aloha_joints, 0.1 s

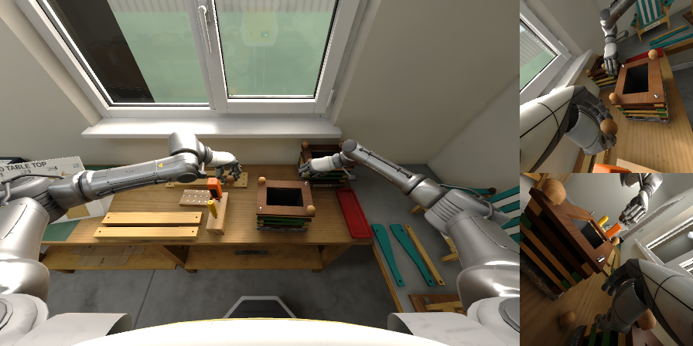R joints 41 49 -46 79 108 -54 -84, 675 -238 138, 26 21 -94, -5 98 20, 45, tips 14 20 134, 25 81 135, 7 81 136, -11 82 132. L joints 48 56 -61 125 54 -55 23, 563 117 260, 0 0 -100, -57 82 0, 22, tips 16 -32 134, 25 -71 135, 7 -70 135, -12 -66 131. Torso joints 851. Base. Head 0 49. Camera 135 0 787, 66 0 -75, 0 -100 0
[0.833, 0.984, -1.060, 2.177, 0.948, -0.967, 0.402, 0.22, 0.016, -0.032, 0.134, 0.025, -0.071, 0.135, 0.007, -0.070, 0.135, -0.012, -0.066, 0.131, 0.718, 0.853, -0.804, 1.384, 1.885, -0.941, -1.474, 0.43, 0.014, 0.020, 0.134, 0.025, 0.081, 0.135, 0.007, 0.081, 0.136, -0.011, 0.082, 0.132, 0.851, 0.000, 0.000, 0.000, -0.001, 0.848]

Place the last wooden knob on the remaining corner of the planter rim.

[0.833, 0.984, -1.060, 2.176, 0.948, -0.966, 0.401, 0.07, 0.016, -0.051, 0.128, 0.023, -0.059, 0.131, 0.007, -0.065, 0.133, -0.012, -0.067, 0.131, 0.687, 0.810, -0.792, 1.286, 1.892, -0.950, -1.576, 0.43, 0.014, 0.021, 0.134, 0.025, 0.081, 0.135, 0.007, 0.081, 0.136, -0.011, 0.082, 0.132, 0.851, 0.000, 0.000, 0.000, -0.004, 0.848]
